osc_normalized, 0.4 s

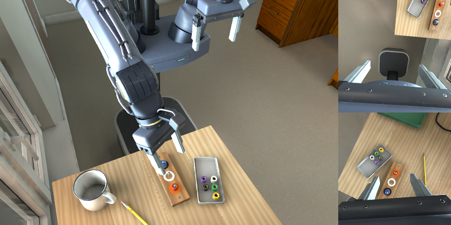R 654 -209 155, 36 19 -91, 47 -88 0, 70. L 445 19 317, 0 0 -100, 0 -100 0, 110. Camera 956 -359 701, -61 29 -74, 41 91 2

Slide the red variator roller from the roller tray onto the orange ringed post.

[-0.012, -0.010, 0.034, 0.000, 0.000, 0.000, -0.27, 0.002, -0.001, -0.001, 0.000, 0.000, 0.000, -1.00]
